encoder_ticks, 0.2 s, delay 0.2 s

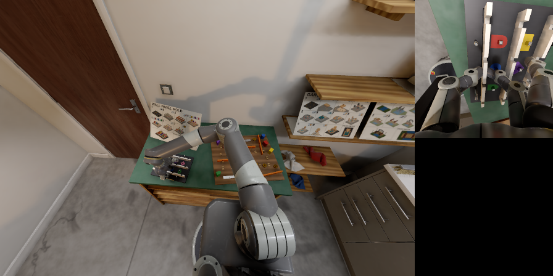R joints -11 90 71 99 -126 89 95, 375 466 905, 12 -2 -99, 98 -15 12, 1, tips 0 -12 175, 30 94 176, 0 13 177, -30 94 176. Torso joints 933. Base. Camera 14 164 1795, 60 6 -79, 9 -100 0
1928,3071,2858,3177,619,3060,3125,1,0,-12,175,30,94,176,0,13,177,-30,94,176,933,0,0,2048

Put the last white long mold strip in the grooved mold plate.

1928,3074,2853,3178,615,3055,3129,0,0,9,164,30,94,176,0,-20,159,-30,94,176,933,0,0,2048
